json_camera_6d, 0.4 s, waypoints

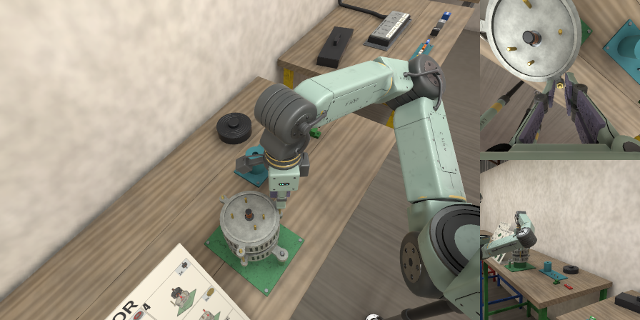R 89 82 580, 9 61 79, 2 -79 61, 16. Base. Camera 700, -10 -60 -79
{"arm": {"position": [0.089, 0.082, 0.580], "rotation": [-0.995, 0.042, 0.088, 0.020, -0.793, 0.609], "gripper": 0.016}, "base": [0.000, 0.000, 0.000]}

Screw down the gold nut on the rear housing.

{"arm": {"position": [0.088, 0.083, 0.581], "rotation": [-0.898, -0.293, 0.330, 0.431, -0.739, 0.517], "gripper": 0.000}, "base": [0.000, 0.000, 0.000]}
